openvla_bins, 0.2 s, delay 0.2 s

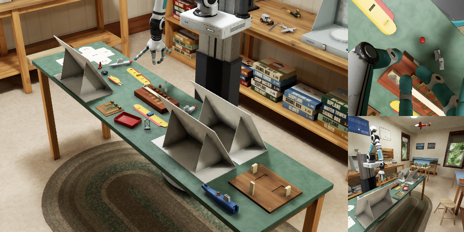R -110 -329 2821, -7 76 65, 43 61 -67, 27, tips 0 -22 147, 112 -36 130, 13 17 147, -13 17 147, -112 -36 130. Base. Camera 1395, 0 -85 -53

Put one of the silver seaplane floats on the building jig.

102 118 155 127 128 126 44 128 128 128 128 128 128 128 128 128 128 128 128 128 128 128 128 128 128
